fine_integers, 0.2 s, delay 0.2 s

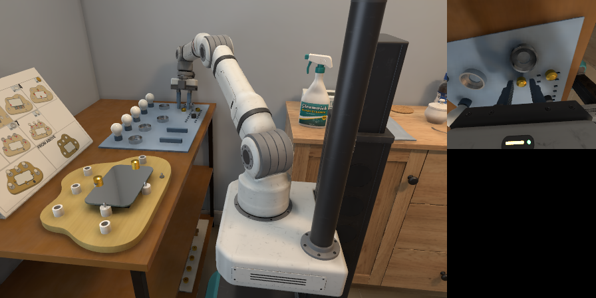R 428 -550 808, 2 28 -96, -100 6 -1, 34. Base. Camera 80 702 1261, 12 -88 -46, -99 -13 0
42757,-55037,80833,-20032,21174,2812,3354,0,0,0

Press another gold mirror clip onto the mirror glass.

42767,-55031,80790,-20032,21179,2807,0,18,1,0
